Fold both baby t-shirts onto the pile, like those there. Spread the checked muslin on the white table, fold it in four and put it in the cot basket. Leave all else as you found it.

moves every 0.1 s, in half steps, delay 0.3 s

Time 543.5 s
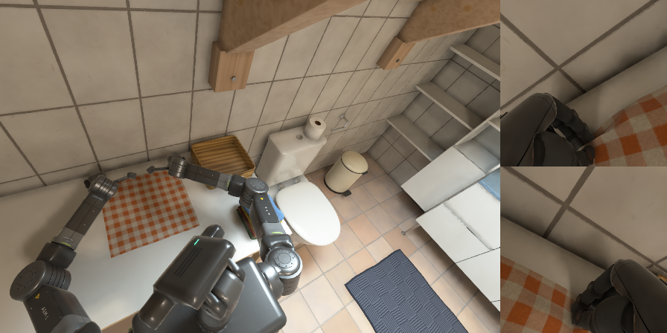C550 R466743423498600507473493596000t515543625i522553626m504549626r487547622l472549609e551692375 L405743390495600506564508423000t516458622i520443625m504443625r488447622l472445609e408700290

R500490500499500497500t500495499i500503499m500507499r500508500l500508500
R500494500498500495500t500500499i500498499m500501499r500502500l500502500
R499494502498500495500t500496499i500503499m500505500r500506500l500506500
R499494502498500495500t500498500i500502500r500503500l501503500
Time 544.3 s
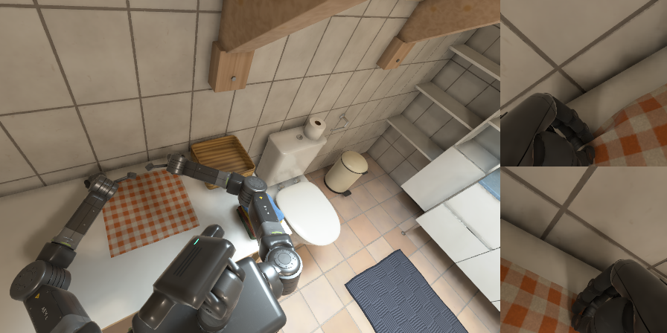C550 R466741424502600505473496596000t515539624i521554625m504554625r487554622l472557609e548690375 L405743390495600506564508423000t516458622i520443625m504443625r488447622l472446609e408700290

Rt500487500i500513500m500513500r500512500l500511500
R500498500499500497500r500510500l500509500
Rl500506500
hold
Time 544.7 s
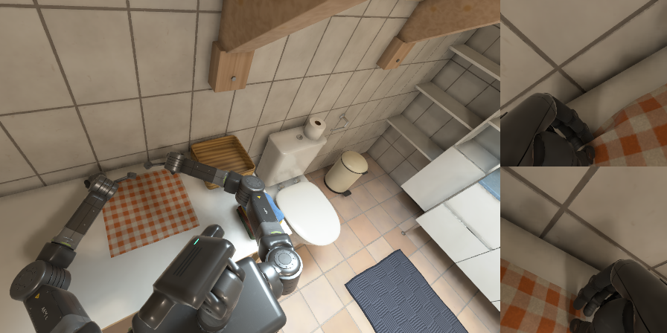C550 R466740425506600503473499596014t515533625i521561625m504561625r487562622l472563609e546689375 L405743390495600506564508423000t516458622i520443625m504443625r488447622l472446609e408700290

hold
hold
R503500499
R503504499502500501500
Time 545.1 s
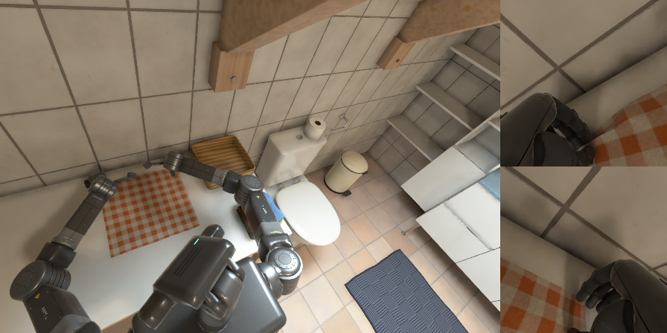C550 R465740425507600502473499596033t514523625i521571625m504571625r487572622l472573609e545689375 L405743390495600506564508423000t516458622i520443625m504443625r488447622l472446609e408700290

R502508501
R500510500501500503500
R500508500501500503500
R503506499
R503502499502500501500
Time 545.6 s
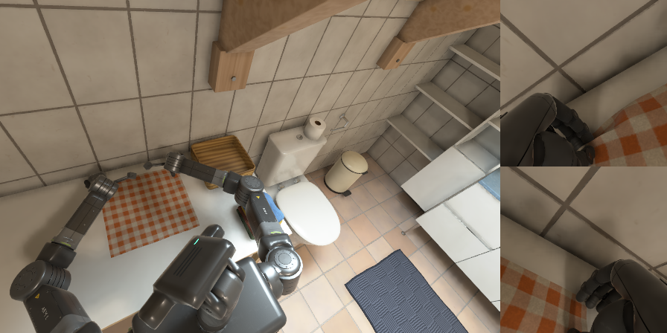C550 R466742425506600503473499596033t514523625i521571625m504571625r487572622l472573609e545689375 L405743390495600506564508423000t516458622i520443625m504443625r488447622l472446609e408700290

Rt501502500r500497500l500498500
Ri500498500m500498500r500498500l500499500
R502500496t500503500i500497500m500497500r500497500l500498500
Rt501505499i500498500m500499500r500495500l500496500
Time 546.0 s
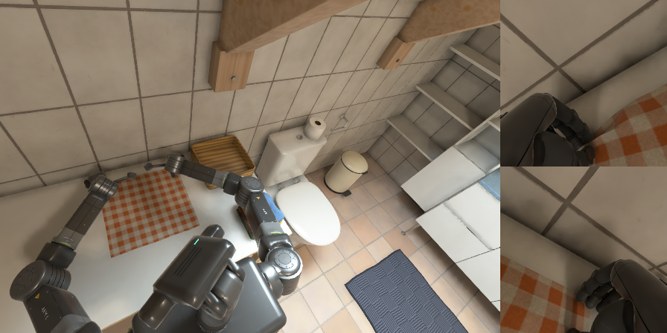C550 R466743425505600504473498596033t515523625i521571625m504571625r487572622l472573609e546690375 L405743390495600506564508423000t516458622i520443625m504443625r488447622l472446609e408700290

R502500496t501510498i500496499m500498499l500495500
Rt501514497i499494499m501497499r500496500l501495500
R502500496
R502498496502500501500t501508498i500496499m500497500r500498500
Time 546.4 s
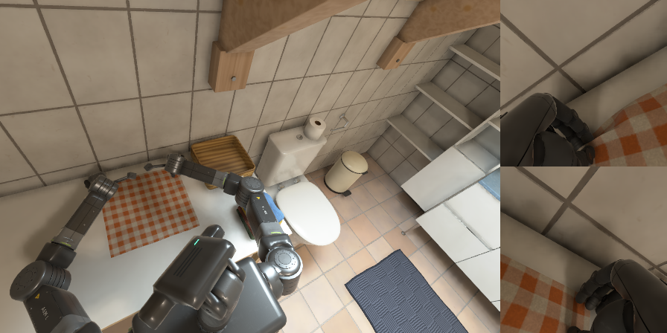C550 R466743425505600504473498596027t515526624i521568625m504569625r487567622l472569609e546691375 L405743390495600506564508423000t516458622i520443625m504443625r488447622l472446609e408700290

Rt500504499i500496499m500497500r500497500l500498500
R502498496t500503499l500498500
R502498496502500501500t499493503i500500501m500498501
R502498494t499490503i500503502m500500501l500499500
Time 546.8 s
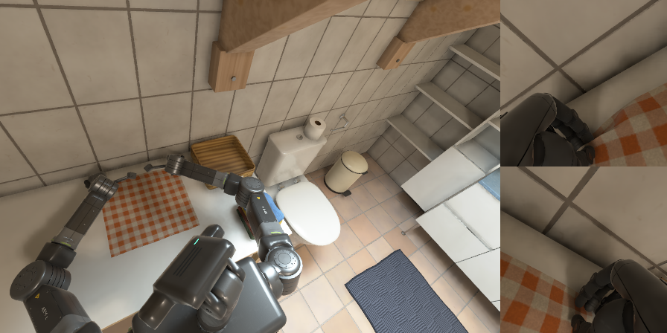C550 R466743424505600505473497596010t516539621i521562624m504565624r487564622l473565609e546691375 L405743390495600506564508423000t516458622i520443625m504443625r488447622l472446609e408700290

Rt500496502i500502501r500498500l500498500
R502498496502500501500t501506498i500497499m500498499r500497500l500497500
R502498496t501511497i500495498m500497499
R502498496502500501500
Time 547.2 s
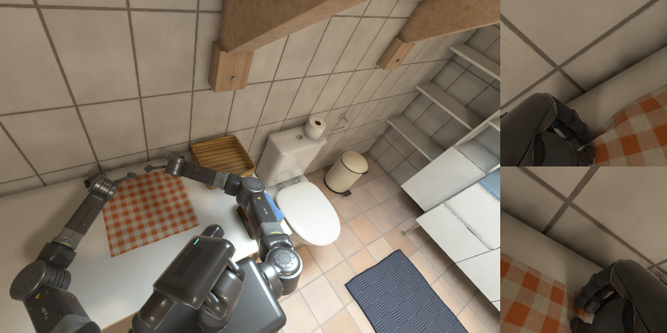C550 R466743424505600506473496596014t515534623i521562625m504563625r487561622l473563609e547691375 L405743390495600506564508423000t516458622i520443625m504443625r488447622l472446609e408700290

R503498497502500501500t500501500i500499500m500499500
R502498496t499491503i500504502m500500501r500498500l500498500
R502498496504498502500t499494504i500501502m500497501r500495500l500495500
R502498494i500499501r500495500l500494500
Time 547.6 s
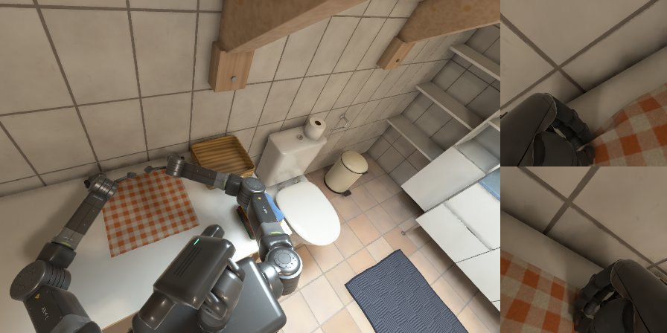C550 R466743424504600507473495596000t516544621i521558623m504561624r487559622l473561609e547691375 L405743390495600506564508423000t516458622i520443625m504443625r488447622l472446609e408700290

R504498495502500501500t500502501i500496500m500495500r500495500l500494500
R502500496t500504500i500495500m500495500r500495500l500494500
Rt499504500i500495500m500495500r500494500l500494500
Rt499504500i500495500m500495500
